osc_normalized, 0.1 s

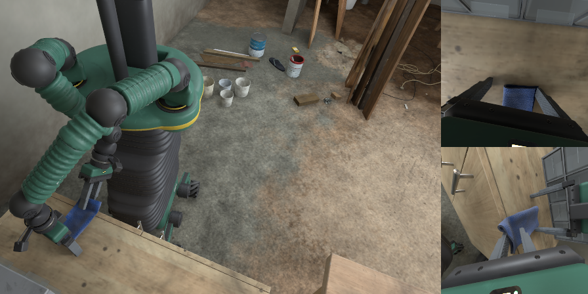R 403 -23 877, 67 -18 -72, 69 -20 69, 28. L 537 -37 864, -3 0 -100, -33 -94 1, 110. Base. Camera 824 449 1807, -64 -6 -77, -18 98 7

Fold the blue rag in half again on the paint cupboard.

[-0.008, 0.003, -0.010, 0.000, 0.000, 0.000, 0.61, 0.000, 0.000, 0.000, 0.000, 0.000, 0.000, -1.00, 0.000, 0.000, 0.000]
